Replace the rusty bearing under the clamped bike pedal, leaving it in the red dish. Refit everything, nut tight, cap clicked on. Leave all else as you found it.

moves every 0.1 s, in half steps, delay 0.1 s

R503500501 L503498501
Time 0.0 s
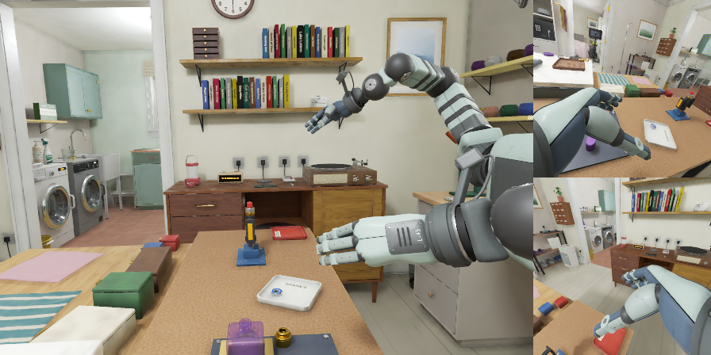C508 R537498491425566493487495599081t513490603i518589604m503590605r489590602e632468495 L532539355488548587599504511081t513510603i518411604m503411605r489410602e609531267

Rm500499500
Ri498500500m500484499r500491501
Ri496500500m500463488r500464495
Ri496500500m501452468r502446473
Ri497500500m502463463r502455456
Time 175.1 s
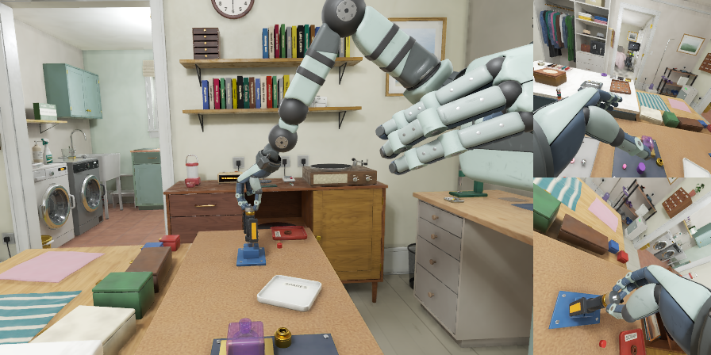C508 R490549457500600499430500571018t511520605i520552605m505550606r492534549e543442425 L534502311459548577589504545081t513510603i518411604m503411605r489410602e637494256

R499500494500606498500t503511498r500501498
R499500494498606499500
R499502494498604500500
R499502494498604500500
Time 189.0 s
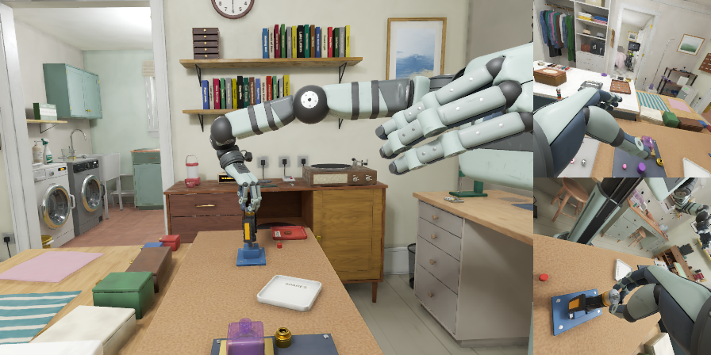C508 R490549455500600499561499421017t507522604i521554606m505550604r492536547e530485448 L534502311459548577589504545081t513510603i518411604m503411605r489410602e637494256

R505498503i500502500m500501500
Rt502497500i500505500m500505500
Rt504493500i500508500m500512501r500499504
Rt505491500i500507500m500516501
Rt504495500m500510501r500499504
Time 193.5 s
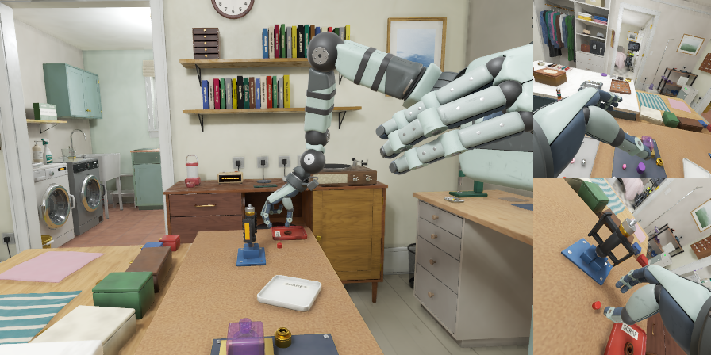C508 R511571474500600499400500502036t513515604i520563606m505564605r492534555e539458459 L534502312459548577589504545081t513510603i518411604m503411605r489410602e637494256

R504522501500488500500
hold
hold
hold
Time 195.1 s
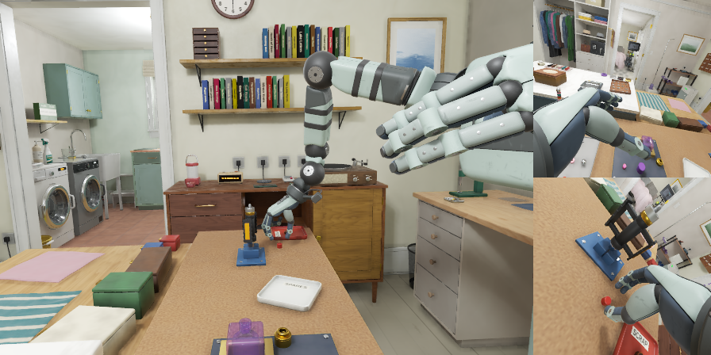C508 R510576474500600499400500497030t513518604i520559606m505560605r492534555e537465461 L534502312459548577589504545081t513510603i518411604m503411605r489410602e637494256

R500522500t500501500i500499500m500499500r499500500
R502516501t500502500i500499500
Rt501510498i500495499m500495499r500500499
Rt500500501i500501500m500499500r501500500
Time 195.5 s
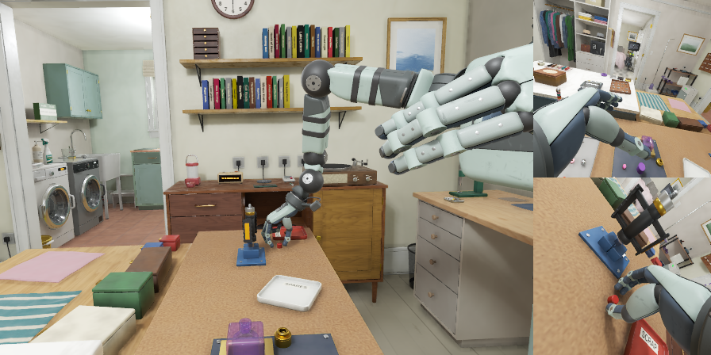C508 R509581474500600499400500497026t513520604i520558605m505559605r491534555e537469462 L534502312459548577589504545081t513510603i518411604m503411605r489410602e637494256

Rt500499500
Ri500503501m500502501r500500501
Rt500501500i500499500m500499500
Rt500504500i500495500m500496500
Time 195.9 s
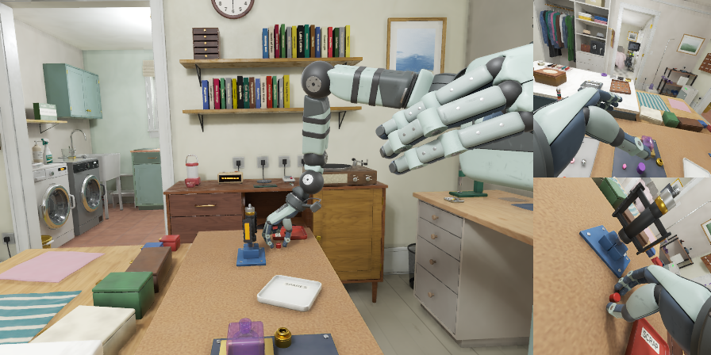C508 R509581474500600499400500497025t513521604i520558605m505558605r492534555e537469462 L534502312459548577589504545081t513510603i518411604m503411605r489410602e637494256

hold
Rt500504500i500495500m500496500
Rt500503500i500495500m500496500
Rt500503500i500495500m500496500
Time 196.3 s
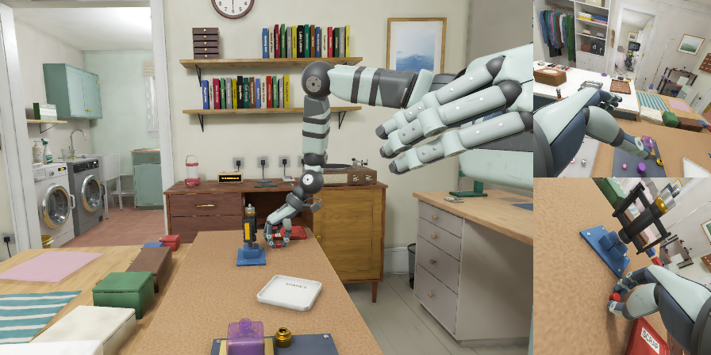C508 R509581474500600499400500497014t513526604i520552605m505553605r492534556e537469462 L534502312459548577589504545081t513510603i518411604m503411605r489410602e637494256

Rt500503500i500495500m500496500
R502500500t500504500i500495500m500496500
Rt500499500i500500499m500496500
Rt500501500i500499499m500499500
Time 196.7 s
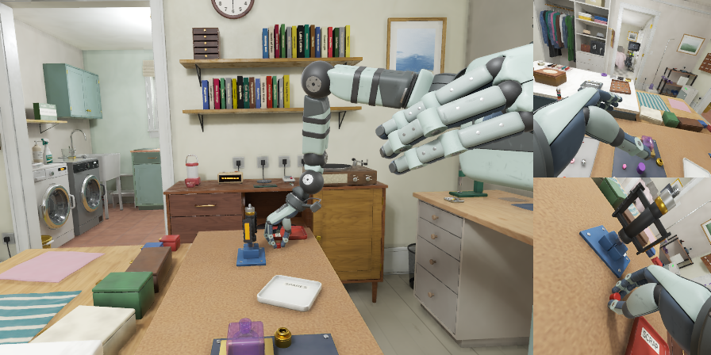C508 R509581474500600499400500497010t513527605i520549606m505549605r492534556e537469462 L534502312459548577589504545081t513510603i518411604m503411605r489410602e637494256

Rt501505499i499497499m500499499r500500499
Rt501508498i499496499m500499499r500500497
hold
R500498500i500496499m500498499
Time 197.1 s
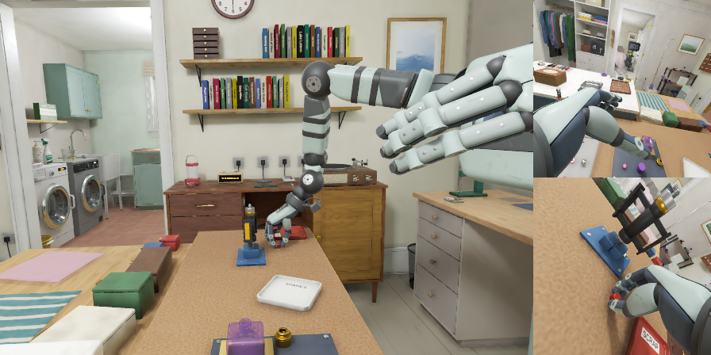C508 R510581474500600499400500497009t513528605i520549605m505549605r492534553e537469462 L534502312459548577589504545081t513510603i518411604m503411605r489410602e637494256

R500496500r500500498
R502494501r500500498
R502490501
R502484500
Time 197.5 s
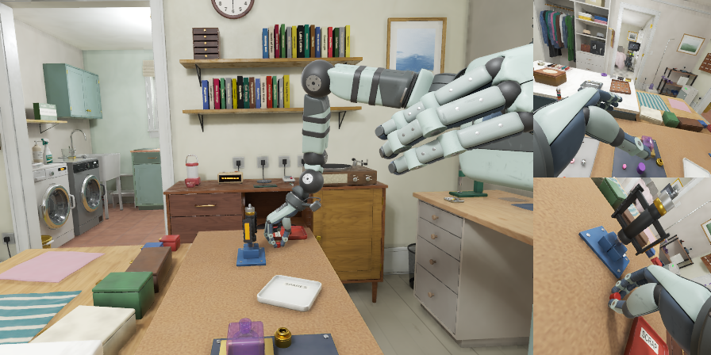C508 R509580474500600499400500497008t513528604i521548606m505549605r492534551e537468462 L534502312459548577589504545081t513510603i518411604m503411605r489410602e637494256

R502474500r500501499
R500452498
R494432493
R486420485
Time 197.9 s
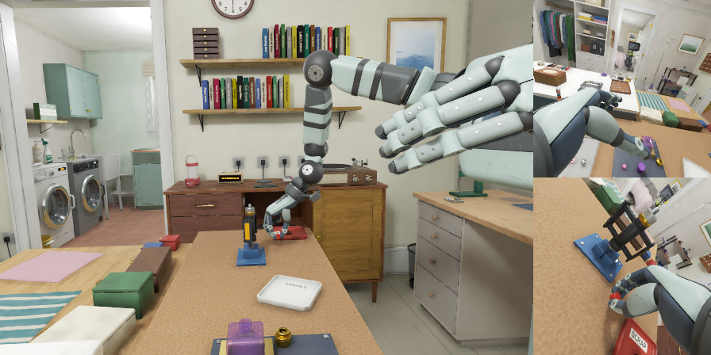C508 R509570473500600499400500497008t513528604i521548606m505549605r492535550e539458459 L534502312459548577589504545081t513510603i518411604m503411605r489410602e637494256

R477414479
R468416470
R461420464
R455430459
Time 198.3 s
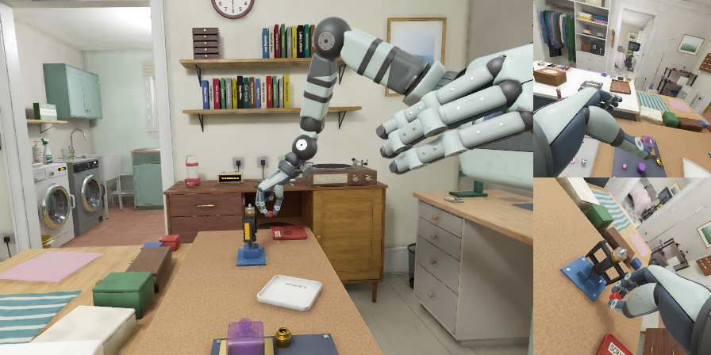C508 R502552467500600499400500497008t513528604i521548606m505549605r492535550e544443448 L534502311459548577589504545081t513510603i518411604m503411605r489410602e637494256

R453438458
R456454461e508480445
R463472466
R474490477
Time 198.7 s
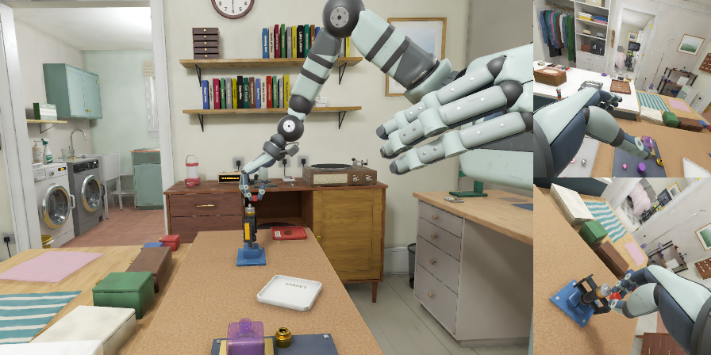C508 R492542458500600499400500497008t513528604i521548606m505549605r492535550e546438436 L534502311459548577589504545081t513510603i518411604m503411605r489410602e637494256

R487502489
hold
R500502502
hold
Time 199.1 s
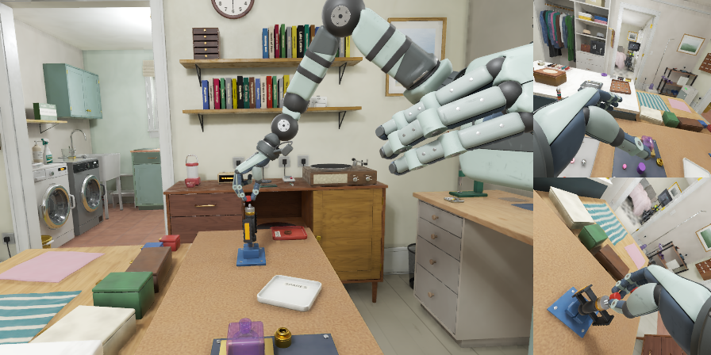C508 R490542456500600499400500497008t513528604i521548606m505549605r492535550e545439435 L534502312459548577589504545081t513510603i518411604m503411605r489410602e637494256

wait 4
R503500503
hold
R503498503
hold
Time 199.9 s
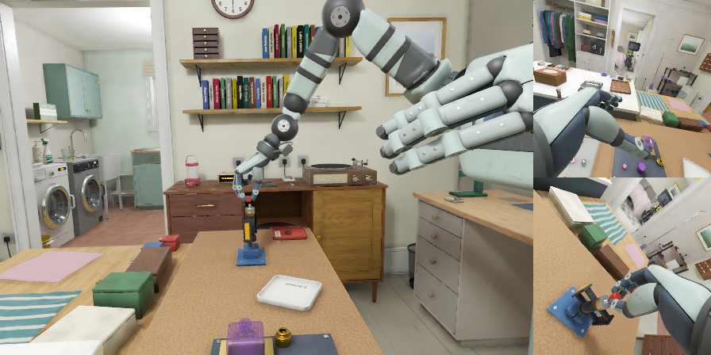C508 R490542457500600499400500497008t513528604i521548606m505549605r492535550e545439435 L534502311459548577589504545081t513510603i518411604m503411605r489410602e637494256

hold
R504504501i499496499m500497499r500501499
R508508500t501507498i498495499
R507510503
R504510501r500500499
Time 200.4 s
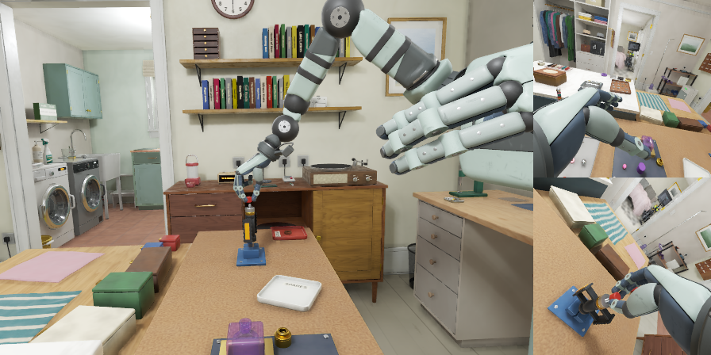C508 R491544457500600499400500497008t513528604i520548606m506549605r492535549e545439435 L534502311459548577589504545081t513510603i518411604m503411605r489410602e637494256

R502508501i499495498
R502508501
R502508501
R502506501
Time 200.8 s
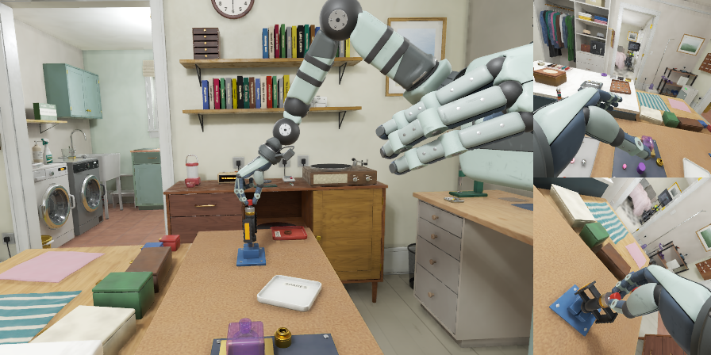C508 R491546457500600499400500497008t513528604i520548606m506549605r492535549e544441436 L534502311459548577589504545081t513510603i518411604m503411605r489410602e637494256

hold
R502500501
hold
hold
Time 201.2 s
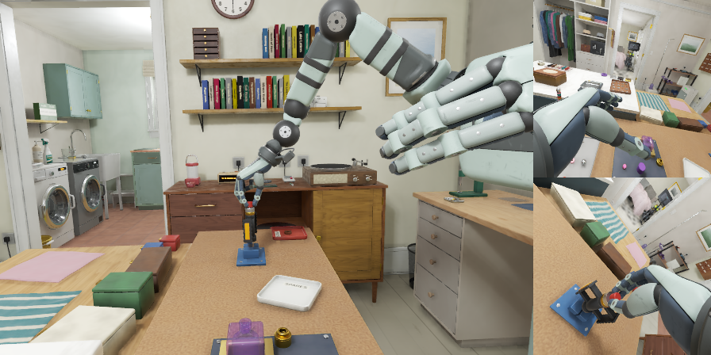C508 R491546457500600499400500497008t513528604i520548606m506549605r492535549e543441436 L534502311459548577589504545081t513510603i518411604m503411605r489410602e637494256

Rt500504499i500498499m500498499
Rt500499500i500500501m500499500
Ri500501500m500501500
Rt500499500m500501500
Rt500499500i500501499m500502500
Rt500499500i500501500
Rt500495500i499506500m500505500
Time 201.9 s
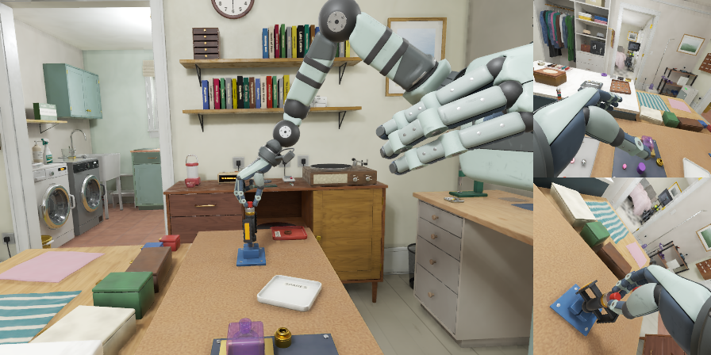C508 R491546457500600499400500497012t513526605i520550606m506551605r492535549e543441436 L534502311459548577589504545081t513510603i518411604m503411605r489410602e637494256

Rt500492500i499510500m500508500r500499503
Rt500494500i500508499r500499504
Rr500499505
R500498502r500499504
